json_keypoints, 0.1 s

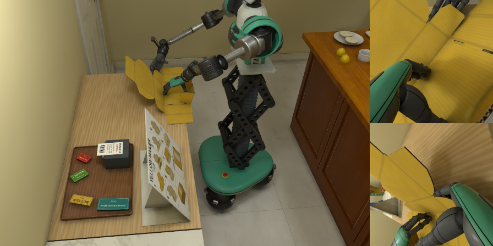R 487 -118 966, -25 97 8, 75 24 -61, 96, tips 15 -12 123, 20 107 124, 4 107 125, -13 107 122, -28 105 102. L 399 31 895, 3 0 -100, -94 34 -2, 96, tips 15 10 122, 21 -106 124, 4 -103 125, -13 -107 121, -28 -104 102. Base. Camera 501 1681 2126, -7 -75 -66, -100 9 0
{"right": {"points": [516.5, -234.1, 956.4, 443.0, -132.5, 1001.5, 530.0, -104.2, 930.2], "thumb": [15.1, -11.8, 123.1], "index": [20.5, 107.1, 123.7], "middle": [4.0, 107.1, 124.8], "ring": [-12.5, 107.0, 121.5], "little": [-28.1, 104.5, 102.1]}, "left": {"points": [396.2, 30.9, 1015.0, 344.8, 50.7, 893.6, 453.9, 11.4, 896.5], "thumb": [14.8, 10.4, 122.2], "index": [21.0, -105.9, 124.1], "middle": [4.3, -103.4, 124.6], "ring": [-12.5, -107.2, 121.5], "little": [-27.7, -104.0, 102.4]}, "base": [0.0, 0.0, 0.000]}

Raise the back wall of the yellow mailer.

{"right": {"points": [511.2, -229.2, 971.8, 428.3, -128.2, 998.1, 523.4, -101.0, 937.4], "thumb": [15.5, -11.8, 123.2], "index": [21.5, 100.1, 125.7], "middle": [3.8, 104.4, 125.7], "ring": [-12.6, 106.7, 121.6], "little": [-28.2, 104.3, 102.2]}, "left": {"points": [398.0, 31.9, 1003.5, 343.8, 52.3, 883.4, 452.9, 12.9, 883.5], "thumb": [14.7, 7.2, 123.0], "index": [21.0, -106.0, 123.7], "middle": [4.3, -107.4, 126.6], "ring": [-12.4, -106.4, 121.2], "little": [-28.5, -104.4, 102.1]}, "base": [0.0, -0.1, 0.000]}
